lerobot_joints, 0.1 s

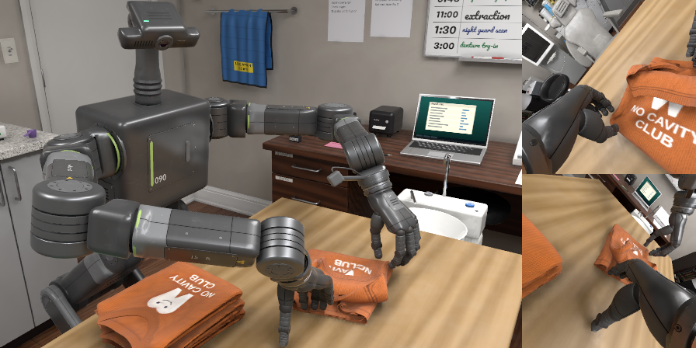R joints 101 39 -104 77 131 -65 -72, 530 -149 17, 1 -2 -100, -15 99 -2, 96, tips 15 -12 123, 21 99 126, 4 106 125, -12 107 122, -27 102 104. L joints 94 33 -88 89 67 -66 43, 597 102 42, -7 2 -100, -95 30 7, 25, tips 15 -27 125, 21 -66 126, 4 -67 125, -12 -67 122, -28 -69 109. Torso joints 223. Base. Camera 882 -752 543, -54 77 -34, 82 57 -2
{"right_j1.pos": 101.2, "right_j2.pos": 38.7, "right_j3.pos": -104.2, "right_j4.pos": 77.2, "right_j5.pos": 130.7, "right_j6.pos": -64.8, "right_j7.pos": -71.8, "right_grip.pos": 100, "right_thumb_x.pos": 14.7, "right_thumb_y.pos": -12.4, "right_thumb_z.pos": 122.9, "right_index_x.pos": 21.1, "right_index_y.pos": 98.7, "right_index_z.pos": 126.1, "right_middle_x.pos": 4.2, "right_middle_y.pos": 106.3, "right_middle_z.pos": 125.2, "right_ring_x.pos": -12.4, "right_ring_y.pos": 107.0, "right_ring_z.pos": 121.6, "right_little_x.pos": -27.4, "right_little_y.pos": 101.7, "right_little_z.pos": 103.7, "left_j1.pos": 94.3, "left_j2.pos": 32.7, "left_j3.pos": -87.6, "left_j4.pos": 88.7, "left_j5.pos": 66.5, "left_j6.pos": -65.9, "left_j7.pos": 42.9, "left_grip.pos": 26, "left_thumb_x.pos": 14.9, "left_thumb_y.pos": -26.9, "left_thumb_z.pos": 124.7, "left_index_x.pos": 21.1, "left_index_y.pos": -66.4, "left_index_z.pos": 125.5, "left_middle_x.pos": 4.2, "left_middle_y.pos": -66.7, "left_middle_z.pos": 125.1, "left_ring_x.pos": -12.5, "left_ring_y.pos": -66.9, "left_ring_z.pos": 121.7, "left_little_x.pos": -27.7, "left_little_y.pos": -68.8, "left_little_z.pos": 109.1, "t1.pos": 222.6, "forward.pos": 0.0, "left.pos": 0.0, "turn_left.pos": 0.0}

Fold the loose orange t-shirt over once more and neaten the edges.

{"right_j1.pos": 101.2, "right_j2.pos": 38.5, "right_j3.pos": -104.8, "right_j4.pos": 77.3, "right_j5.pos": 130.0, "right_j6.pos": -64.7, "right_j7.pos": -71.6, "right_grip.pos": 100, "right_thumb_x.pos": 14.8, "right_thumb_y.pos": -12.4, "right_thumb_z.pos": 123.1, "right_index_x.pos": 22.0, "right_index_y.pos": 94.0, "right_index_z.pos": 127.3, "right_middle_x.pos": 4.3, "right_middle_y.pos": 106.6, "right_middle_z.pos": 125.1, "right_ring_x.pos": -12.0, "right_ring_y.pos": 106.8, "right_ring_z.pos": 121.2, "right_little_x.pos": -28.6, "right_little_y.pos": 104.8, "right_little_z.pos": 102.5, "left_j1.pos": 95.0, "left_j2.pos": 32.6, "left_j3.pos": -87.0, "left_j4.pos": 88.6, "left_j5.pos": 67.3, "left_j6.pos": -66.8, "left_j7.pos": 42.5, "left_grip.pos": 25, "left_thumb_x.pos": 14.9, "left_thumb_y.pos": -27.1, "left_thumb_z.pos": 124.8, "left_index_x.pos": 21.2, "left_index_y.pos": -66.3, "left_index_z.pos": 125.6, "left_middle_x.pos": 4.2, "left_middle_y.pos": -66.6, "left_middle_z.pos": 125.1, "left_ring_x.pos": -12.2, "left_ring_y.pos": -66.6, "left_ring_z.pos": 121.2, "left_little_x.pos": -27.7, "left_little_y.pos": -69.0, "left_little_z.pos": 108.8, "t1.pos": 222.3, "forward.pos": 0.0, "left.pos": 0.0, "turn_left.pos": 0.0}
